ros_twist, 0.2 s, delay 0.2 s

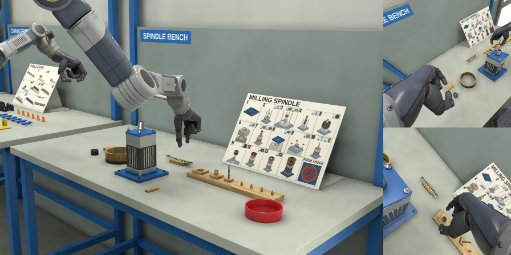R 591 -134 986, -1 0 -100, 94 34 -1, 26, tips 15 19 125, 15 77 125, 6 44 74, -10 41 66, -22 39 60. L 463 352 1152, -8 -33 -94, -97 25 -1, 8, tips 18 -30 106, 18 -64 108, 6 -44 74, -10 -40 66, -21 -39 59. Base. Camera -478 -1222 1382, 70 68 -22, 70 -71 1

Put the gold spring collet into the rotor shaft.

right_twist: {linear: {x: 0.080, y: -0.172, z: -0.097}, angular: {x: 0.01, y: 0.02, z: -0.54}}
right_gripper: {position: 0.019}
right_thumb: {thumb_x: -0.004, thumb_y: 0.007, thumb_z: 0.004}
right_index: {index_x: -0.003, index_y: -0.010, index_z: 0.005}
right_middle: {middle_x: 0.000, middle_y: 0.000, middle_z: 0.000}
right_ring: {ring_x: 0.000, ring_y: 0.000, ring_z: 0.000}
right_little: {little_x: 0.000, little_y: 0.000, little_z: 0.000}
left_twist: {linear: {x: 0.000, y: 0.000, z: 0.000}, angular: {x: 0.00, y: 0.00, z: 0.00}}
left_gripper: {position: 0.009}
left_thumb: {thumb_x: 0.000, thumb_y: 0.000, thumb_z: 0.000}
left_index: {index_x: 0.000, index_y: 0.000, index_z: 0.000}
left_middle: {middle_x: 0.000, middle_y: 0.000, middle_z: 0.000}
left_ring: {ring_x: 0.000, ring_y: 0.000, ring_z: 0.000}
left_little: {little_x: 0.000, little_y: 0.000, little_z: 0.000}
cmd_vel: {linear: {x: 0.000, y: 0.000}, angular: {z: 0.00}}
